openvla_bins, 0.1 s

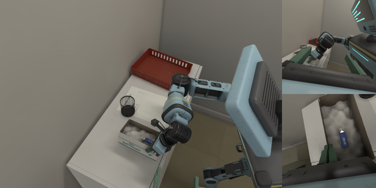R 35 252 901, -54 51 67, 45 -50 74, 4. L 116 264 632, 22 -70 68, 97 21 -10, 110. Camera 978, 1 -65 -76

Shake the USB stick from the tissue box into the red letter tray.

132 111 129 116 128 136 0 128 128 128 128 128 128 255
